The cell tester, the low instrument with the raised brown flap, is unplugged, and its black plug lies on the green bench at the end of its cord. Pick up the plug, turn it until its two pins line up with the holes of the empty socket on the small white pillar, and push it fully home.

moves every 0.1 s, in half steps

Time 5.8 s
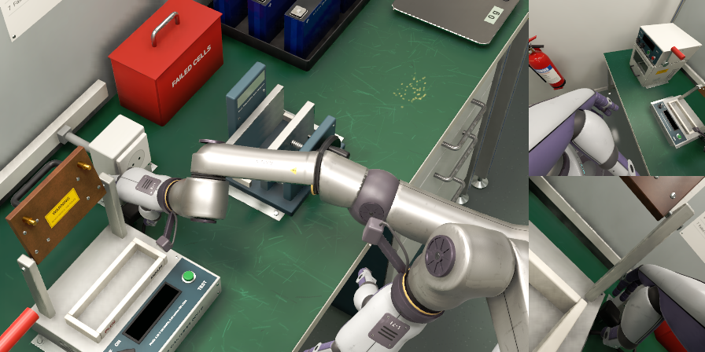C552 R433840490478594528416468543058t516514636i526589638m505588637r489531588 L522750383479578560550456574105t517512636i528385637m505384638r482384634

R499522502
hold
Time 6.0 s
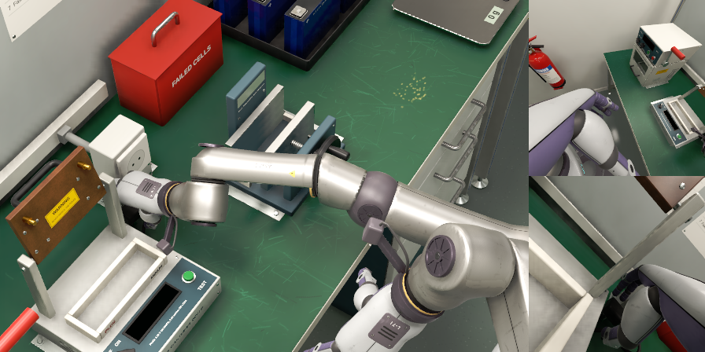C552 R433843490478594528416467543058t516514636i526589638m506588637r489531588 L522750383479578560550456574105t517512636i528385637m505384638r482384634

hold
hold
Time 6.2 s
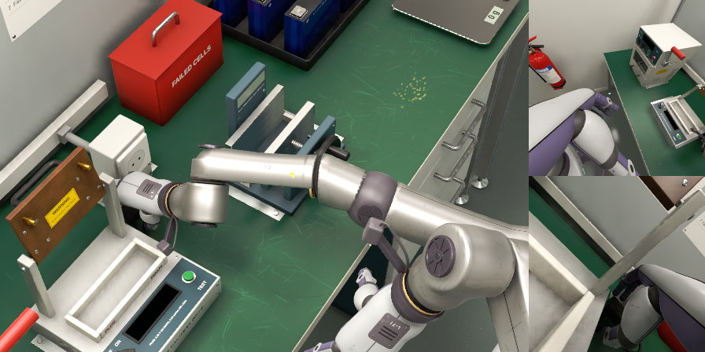C552 R433843490478593528416467543058t516514636i526589638m505588637r489531588 L522750383479578560550456574105t517512636i528385637m506384638r482384634

R500500500
Rt500504500i500497500m500498500
R503502499t500509500i499492500m500492500
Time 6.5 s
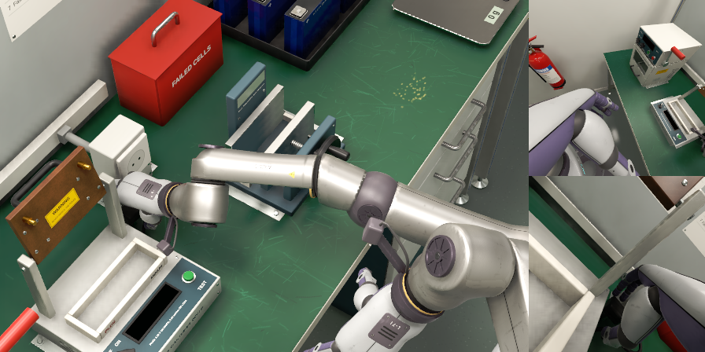C552 R433843490478593528416467543057t516515636i526588638m505588637r489531588 L522750383479578560550456574105t517512636i528385637m506384638r482384634

R505502497t500513500i499488500m500489500
R505500497t500511500i499488500m500489500
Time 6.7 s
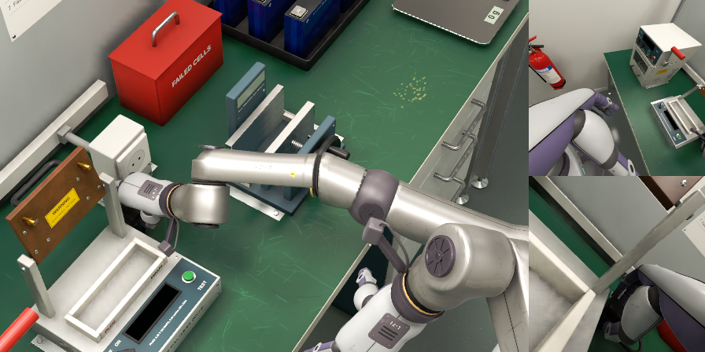C552 R434843490478593528416467543039t516524637i525579638m506579637r489531588 L522750383479578560550456574105t517512636i528385637m505384638r482384634

R505500497t500509500i500501500m500489500
Rm500490500
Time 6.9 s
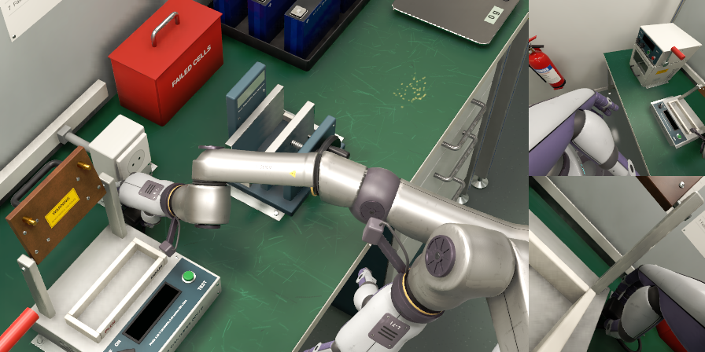C552 R434843490478593528416467543034t516527637i525580638m505575638r489531588 L522750383479578560550456574105t517512636i528385637m505384638r482384634

R503502497t501503499i500495499m500500499r500499499
R503502499t501509497i499489498m500496497r500498495
